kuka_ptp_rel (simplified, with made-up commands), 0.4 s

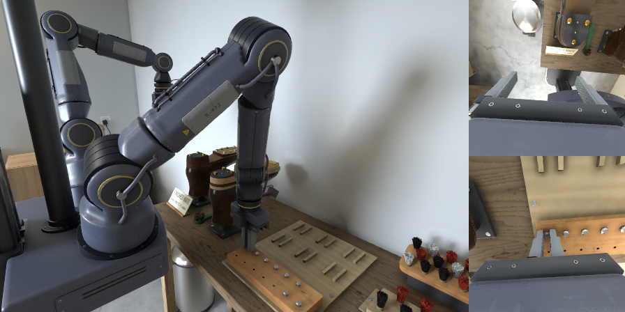R joints 12 44 6 121 -64 27 54, 376 -218 37, 0 0 -100, -1 -100 0, 11. L joints -6 1 -1 107 -21 75 11, 363 258 341, 0 0 -100, 0 -100 0, 110. Torso joints 581. Base. Camera -43 -671 473, 61 75 -27, 78 -63 0

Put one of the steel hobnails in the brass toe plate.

R: PTP_REL {A1 0.54, A2 -1.82, A3 1.42, A4 0.46, A5 1.94, A6 1.47, A7 -1.75}
R: GRIP(0.4)
